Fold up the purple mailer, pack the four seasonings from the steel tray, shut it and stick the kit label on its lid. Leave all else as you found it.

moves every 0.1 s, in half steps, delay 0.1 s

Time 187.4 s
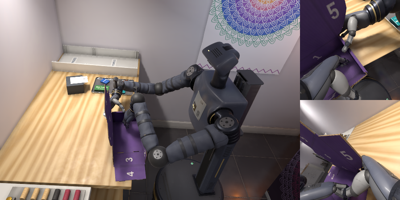C538 R469724498551522417415524454076t515501624i521592625m504592625r487593622l472594607e536732580 L499732497548584527587451498096t515512623i521395625m504394625r487393621l472396602e527703412

hold
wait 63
R499476507t500496500i500504500m500505500r500504500l500503499 L503472488t500490502i500504501m500505501r500505500l500503502
R498456521t500488499i500512499m500513500r500512500l500508496 L503444477503500501500t500484502i500512501m500513501r500512500l500509505e494464478
R493472552507502497500t500488499i500512499m500513500r500510500l500508496 L491432471509498505500t500489501m500513500r500512500l500509505e498460468
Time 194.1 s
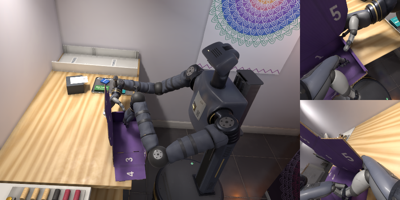C538 R468719500551522417414524454088t515496624i521598625m504598625r487598622l472597606e535731582 L499726495548584528587451498087t515503624i521402627m504400626r488399622l472400605e526699409

R488502580514502496500r500507500l500507496 L480434470516496506500i500508499m500511500r500511500l500509504e507476462
R501512583522496499500r500504500 L478442457523496507500t500497500i500501499m500505500r500505500l500504502
R519510566526490504500 L482450442527494507500t500499500i500499500m499500500r500503500l500502501
R536498536526484508500t500499500 L494464424527494507500t500492500i500501500m500501500
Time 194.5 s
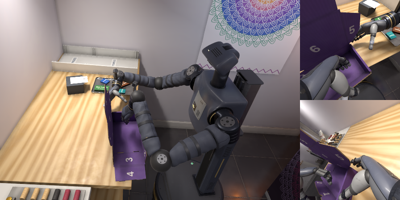C538 R468720516552531420415531457096t515488623i521606624m504606625r487606622l473601604e535726589 L495714488543581540590456494073t515497625i521409626m504410626r488409621l472408608e528697402

R546488514523478512500l499503498 L506480412527494510500t500499500r500501500
R543480498521474517500 L513492408524494509500t500494500i500503500m500503500
R537474485518472520500 L514498410523494507500t500502500i500501500m500501500
R533470476514474522500 L515502412523496507500
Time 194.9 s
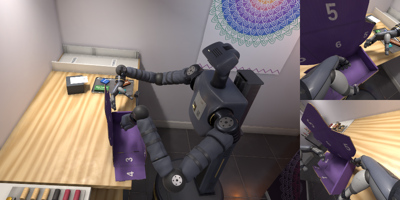C538 R479717518560551439421529446096t515488623i521606624m504606625r487607622l473601604e534719594 L496710467534573559593464491066t515492625i521411626m504411625r488410621l472409608e546704379

R529470467513476523500 L515504412523496507500
R524472461512476525500 L516506409523494507500
R518478459512478525500 L514508406525494506500
R513486457512482525500 L511512405526494508500
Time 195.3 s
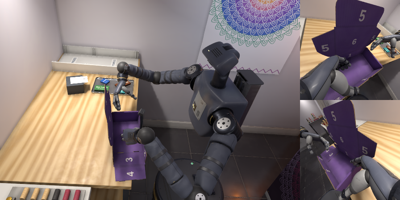C538 R484712511558568455427521435096t515488623i521606624m504606625r487607622l473601604e528716590 L499711448527563572595472489069t515495625i521411626m504411625r488410621l472409608e568708365

R509492456512484527500 L509516405526494508500
R508496455512486527500 L506522407526494508500
R506496455512488527500 L502528409526494508500
R505498458513488529500 L493540417526494508500
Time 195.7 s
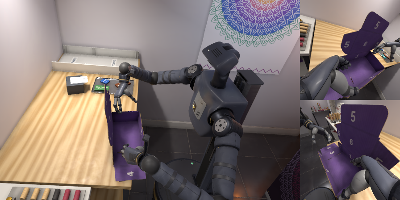C538 R485712501547582469431512429096t515488623i521606624m504606625r487607622l473601604e522714584 L500715428520549585597480489069t515495625i521411626m504411625r488410621l472409608e588708359

R504500461514490531500 L483552433527494510500
R504504461512490530500 L473562455526496508500e510548522
R508508464513490529500 L468564477521496508500e493550527
R511512466513490529500 L479542492511496504500e492534521
